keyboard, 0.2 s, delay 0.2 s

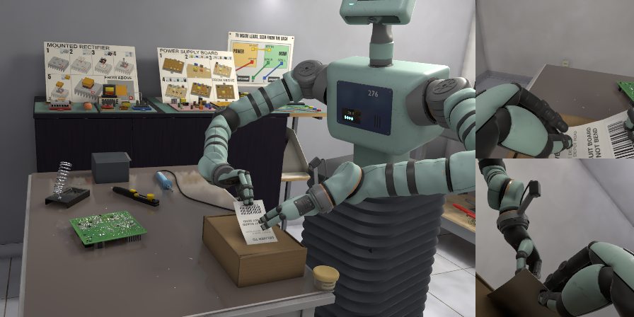R 52 382 989, 32 57 -76, 23 -82 -52, 0, tips 13 34 104, 18 42 105, 4 43 105. L 91 396 918, -61 65 46, 60 0 80, 3, tips 13 -32 105, 17 -48 106, 4 -47 106. Base. Camera 513, 2 27 96, 100 -7 0

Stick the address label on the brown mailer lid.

R> a1 f10 w2 L> a2 f12 w4
